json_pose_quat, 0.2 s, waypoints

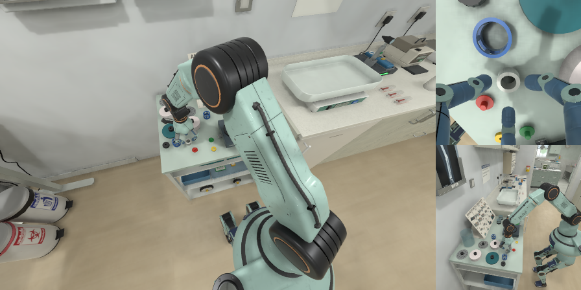R 493 190 49, -1 0 -100, 50 -87 0, 45, tips 0 -31 147, 27 15 146, -27 15 147. Base. Head -20 59. Camera 38 187 681, 49 -18 -86, -34 -94 0
{"arm": {"position": [0.493, 0.190, 0.049], "rotation": [0.001, -0.967, -0.256, 0.004], "gripper": 0.045, "thumb": [0.000, -0.031, 0.147], "index": [0.027, 0.015, 0.146], "middle": [-0.027, 0.015, 0.147]}, "base": [0.000, 0.000, 0.000], "head": [-0.352, 1.027]}

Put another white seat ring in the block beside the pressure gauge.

{"arm": {"position": [0.492, 0.190, 0.032], "gripper": 0.042, "thumb": [0.000, -0.028, 0.146], "index": [0.024, 0.014, 0.146], "middle": [-0.024, 0.014, 0.146]}}
